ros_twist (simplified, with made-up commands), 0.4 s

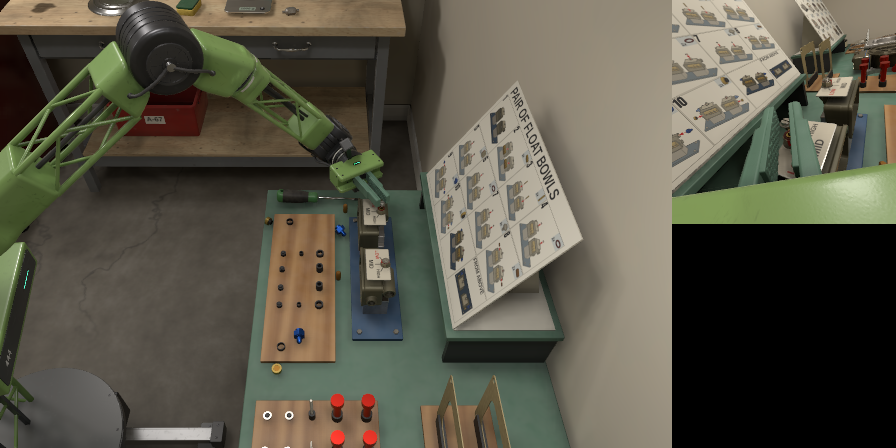R 1002 33 1048, 32 -95 0, -95 -32 0, 13. Base. Camera 740 -722 1866, 14 65 -75, 98 -20 1

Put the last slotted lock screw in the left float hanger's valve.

twist: {linear: {x: -0.004, y: 0.001, z: -0.014}, angular: {x: -0.03, y: -0.02, z: -0.02}}
gripper: {position: 0.007}
cmd_vel: {linear: {x: 0.000, y: 0.000}, angular: {z: 0.000}}
